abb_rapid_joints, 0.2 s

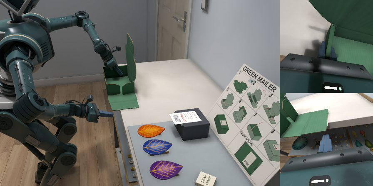R joints 39 74 -95 127 -43 -55 113, 415 -270 756, 92 12 -36, 13 -99 0, 0. L joints 93 30 -112 106 51 -65 90, 525 98 806, 54 -1 -84, -1 -100 0, 9. Torso joints 306. Base. Camera 328 -1344 1479, 19 85 -49, 98 -22 0
T_ROB_R: MoveAbsJ [39.2,73.7,-95.0,126.6,-43.3,-54.6,113.1], vmax, fine, tool0;
T_ROB_R: g_MoveTo 0.0;
T_ROB_L: MoveAbsJ [92.9,30.0,-112.2,106.3,51.2,-65.0,89.9], vmax, fine, tool0;
T_ROB_L: g_MoveTo 9.0;
Set_torso [306.4];
Set_base [0.0,0.0,0.0];

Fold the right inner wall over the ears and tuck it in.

T_ROB_R: MoveAbsJ [39.3,73.2,-94.7,125.6,-43.7,-54.2,113.4], vmax, fine, tool0;
T_ROB_R: g_MoveTo 0.3;
T_ROB_L: MoveAbsJ [92.7,30.1,-112.3,106.3,50.6,-64.8,90.3], vmax, fine, tool0;
T_ROB_L: g_MoveTo 0.0;
Set_base [0.0,0.1,0.0];
